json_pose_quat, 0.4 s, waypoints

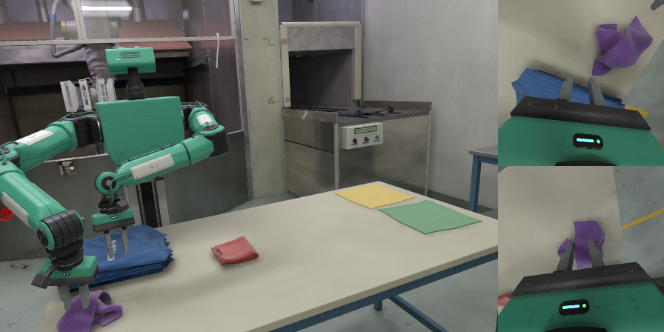R 704 -322 900, -17 -3 -99, -36 -93 9, 30. L 543 -202 931, 17 -3 -98, 8 -100 4, 30. Base. Camera 1546 -249 1383, -87 44 -23, 46 88 -7
{"right": {"position": [0.704, -0.322, 0.900], "rotation": [0.029, 0.979, -0.185, -0.081], "gripper": 0.030}, "left": {"position": [0.543, -0.202, 0.931], "rotation": [0.018, 0.995, 0.041, 0.086], "gripper": 0.030}, "base": [0.000, 0.000, 0.000]}

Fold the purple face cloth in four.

{"right": {"position": [0.706, -0.325, 0.871], "rotation": [0.030, 0.979, -0.184, -0.080]}, "left": {"position": [0.547, -0.256, 0.883], "rotation": [0.037, 0.992, 0.056, 0.104]}}
